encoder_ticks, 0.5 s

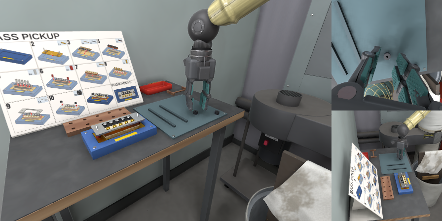R joints 152 41 0 98 -45 -57 -129, 698 -551 44, 0 -1 -100, -70 -71 1, 35. Torso joints 499. Camera 455 -71 274, 55 -71 -44, -79 -62 1
3782,2519,2044,3160,1537,1404,578,35,499

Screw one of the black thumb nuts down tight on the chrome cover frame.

3769,2521,2044,3159,1534,1416,578,29,499
